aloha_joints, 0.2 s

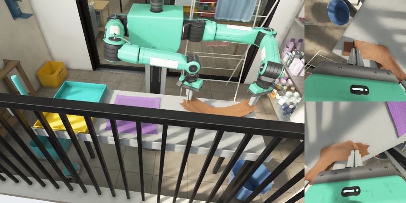R joints 100 -10 -97 83 -82 78 -60, 476 224 102, 3 8 -100, -47 -88 -8, 2. L joints 87 86 -84 103 -87 90 -137, 485 552 103, 3 -6 -100, 44 -90 7, 4. Torso joints 583. Base. Camera 1257 91 829, -71 -6 -71, -10 100 1
[1.515, 1.507, -1.458, 1.798, -1.517, 1.577, -2.395, 0.03, 1.737, -0.170, -1.693, 1.449, -1.428, 1.367, -1.053, 0.02, 0.583, 0.000, 0.000, 0.000]

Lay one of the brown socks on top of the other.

[1.445, 1.584, -1.495, 1.881, -1.537, 1.474, -2.392, 0.03, 1.696, -0.176, -1.740, 1.533, -1.481, 1.312, -0.961, 0.03, 0.583, 0.000, 0.000, 0.000]
